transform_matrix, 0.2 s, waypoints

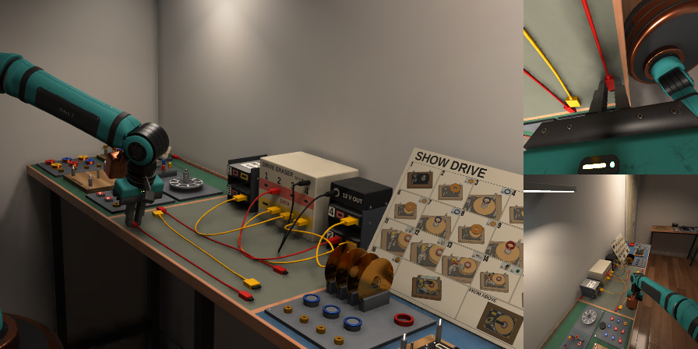R 286 -427 15, 9 33 -94, -96 26 0, 13. Camera -761 -1619 576, 77 58 -27, 61 -79 3
matrix: -0.246 -0.965 0.092 0.286 -0.907 0.263 0.330 -0.427 -0.342 -0.003 -0.940 0.015; gripper: 0.013

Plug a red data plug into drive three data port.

matrix: -0.293 -0.950 0.109 0.288 -0.892 0.313 0.325 -0.428 -0.343 -0.001 -0.939 0.028; gripper: 0.000
